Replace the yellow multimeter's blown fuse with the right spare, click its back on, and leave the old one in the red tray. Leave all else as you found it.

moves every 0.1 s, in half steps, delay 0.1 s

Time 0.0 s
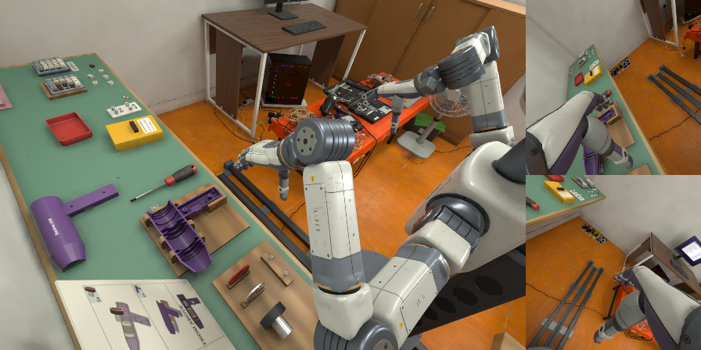C547 R597594404500600500434500575096t515488623i521606624m504606625r487607622l472604602e670551447 L517606346500600500567500425096t515512623i521394624m504394625r487393622l472396602e552609267

hold
R500496500 L500496500
R500488500e500488500 L500488500e500488500
R500476500e500474500 L500474500e500476500
R500462500e500460500 L500462500e500462500
R502452500e500454500 L500452500e500452500
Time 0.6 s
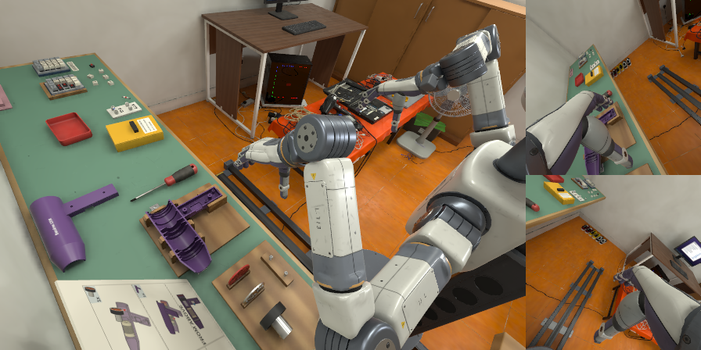C547 R597592404500600500434500575096t515488623i521606624m504606625r487607622l472604602e671549447 L517604346500600500567500425096t515512623i521394624m504394625r487393622l472396602e552607267

R500440500e502450498 L500442500e500440500
R500444500e502450498 L500444500e500442500
R500450500e500452498 L500450500e500450500
R500456500e500454500 L500456500e500456500
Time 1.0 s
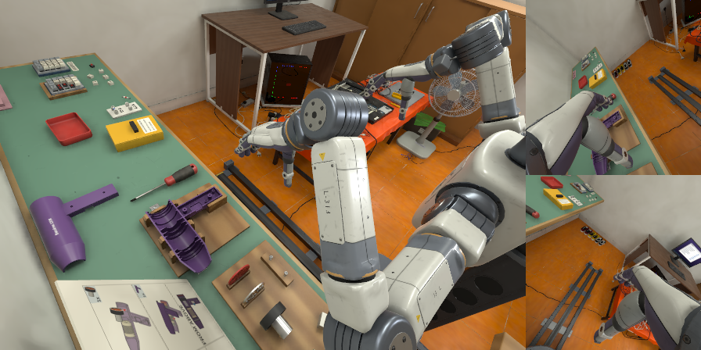C547 R597581404500600500434500575096t515488623i521606624m504606625r487607622l472604602e671540447 L517593346500600500567500425096t515512623i521394624m504394625r487393622l472396602e552597266

R498454500e500454500 L500454500e500454500
R500456500e500456500 L500456500e500456500
R500454500e500456500 L500454500e500454500
R500458500e500456500 L500456500e500458500
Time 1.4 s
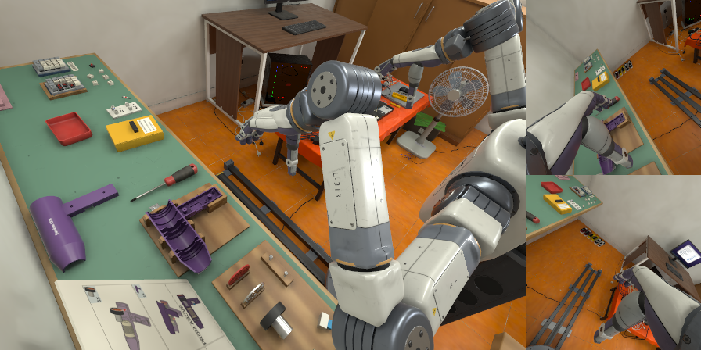C547 R597573404500600500434500575096t515488623i521606624m504606625r487607622l472604602e671531447 L517585346500600500567500425096t515512623i521394624m504394625r487393622l472396602e552588266

R500456500e500456500 L500456500e500456500
R500456500e500456500 L500458500e500456500
R500454500e500456500 L500456500e500456500
R500458500e500456500 L500456500e500458500
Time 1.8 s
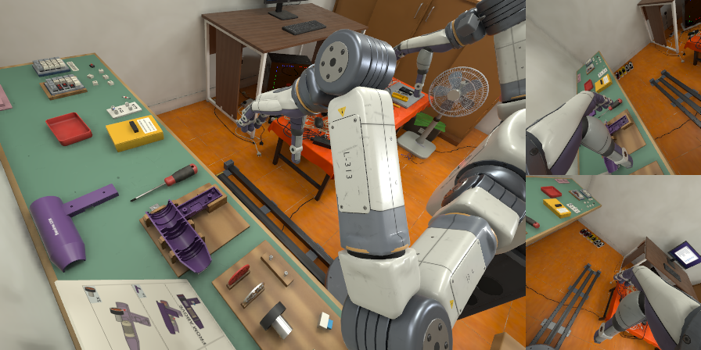C547 R598564404500600500434500575096t515488623i521606624m504606625r487607622l472604602e671522447 L517576346500600500567500425096t515512623i521394624m504394625r487393622l472396602e552579266

R500460500e500456500 L500458500e500458500
R500458500e498456500 L500458500e500458500
R500454500e498454500 L500458500e500456500
R500460500e498454502 L500460500e500460500
